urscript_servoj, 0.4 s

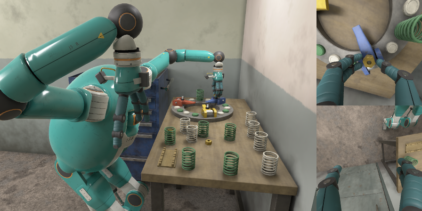R joints 109 120 -44 113 124 -115 -58, 328 -419 1069, 0 0 -100, 0 100 0, 126, tips 0 -75 146, 12 74 147, -12 74 147. L joints 107 108 -82 79 -74 88 113, 461 591 890, 0 0 -100, -45 89 1, 31, tips 0 25 145, 12 -24 147, -12 -24 146. Torso joints 351. Base. Camera 544 -878 1287, -29 90 -31, 95 30 -2
servoj([1.9022, 2.0940, -0.7661, 1.9733, 2.1645, -2.0136, -1.0055]) # right
rq_move(0) # right
set_thumb([0.000, -0.075, 0.146]) # right
set_index([0.012, 0.074, 0.147]) # right
set_middle([-0.012, 0.074, 0.147]) # right
servoj([1.8613, 1.8807, -1.4302, 1.3757, -1.2979, 1.5322, 1.9644]) # left
rq_move(192) # left
set_thumb([0.000, 0.025, 0.145]) # left
set_index([0.012, -0.024, 0.147]) # left
set_middle([-0.012, -0.024, 0.146]) # left
set_torso([0.351])
set_base([0.000, 0.000, 0.0000])

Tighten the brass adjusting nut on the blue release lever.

servoj([1.8390, 1.8814, -1.4094, 1.3762, -1.2970, 1.5330, 2.3683]) # left
set_middle([-0.012, -0.023, 0.146]) # left
set_base([0.000, 0.000, 0.0001])
